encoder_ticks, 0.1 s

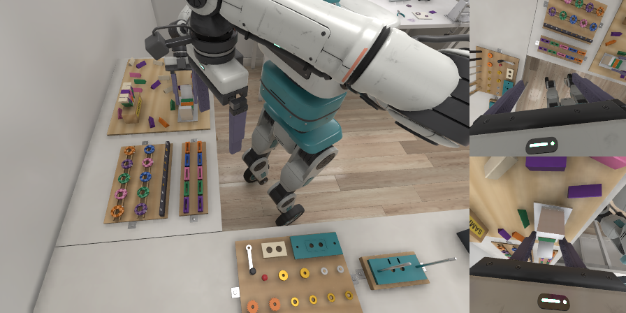R joints 100 94 -121 124 -75 44 -48, 366 -274 901, 26 55 -79, -91 42 0, 61. L joints 127 30 -99 94 -58 98 -117, 423 123 1168, 0 0 -100, 0 -100 0, 128. Torso joints 386. Base. Camera 569 419 1532, -30 -47 -83, -86 52 2
3186,3117,666,3460,1198,2544,1499,61,3490,2391,924,3113,1389,3164,721,128,386,0,0,2048

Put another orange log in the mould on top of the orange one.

3208,3141,713,3484,1194,2608,1541,61,3490,2391,924,3114,1389,3164,721,128,386,0,0,2048
